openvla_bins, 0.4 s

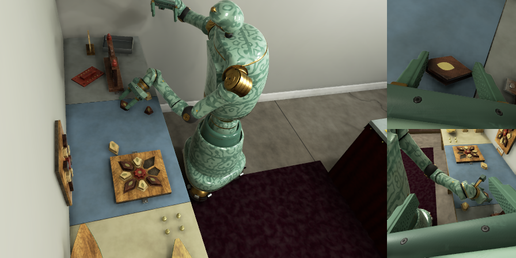R -148 -582 1556, 7 95 -31, -90 -7 -43, 110. L -368 -142 1605, -75 66 6, -55 -67 50, 69. Base. Camera 1161, 14 -67 -73

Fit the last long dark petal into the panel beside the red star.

128 128 128 128 128 128 255 143 129 94 126 140 141 137 128 128 128
